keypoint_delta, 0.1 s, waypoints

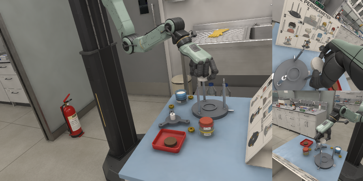R 220 384 862, 1 100 -2, 51 -3 -86, 27, tips 22 25 129, 22 88 130, 8 54 76, -13 51 67. Base. Camera 562, -8 40 91, 98 19 0

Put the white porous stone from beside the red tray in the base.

R520508520508499486491500512t501508498i501492497m500500500r500500500 B500500500
